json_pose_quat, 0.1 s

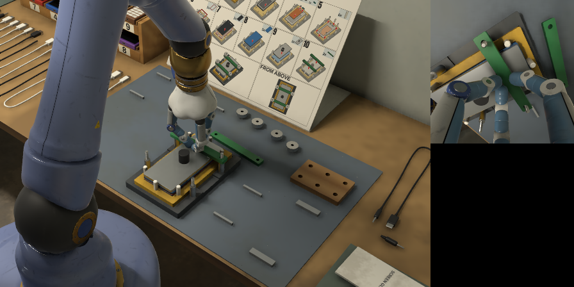R 448 78 63, 6 0 -100, 51 -86 3, 9, tips 0 -9 146, 16 10 147, -9 4 145. Base. Camera -268 -530 865, 60 47 -65, 63 -78 2
{"arm": {"position": [0.448, 0.078, 0.063], "rotation": [0.006, 0.964, 0.263, 0.027], "gripper": 0.009, "thumb": [0.000, -0.009, 0.146], "index": [0.016, 0.010, 0.147], "middle": [-0.009, 0.004, 0.145]}, "base": [0.000, 0.000, 0.000]}

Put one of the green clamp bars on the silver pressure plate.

{"arm": {"gripper": 0.028, "thumb": [0.000, -0.022, 0.146], "index": [0.019, 0.011, 0.146], "middle": [-0.019, 0.010, 0.146]}}
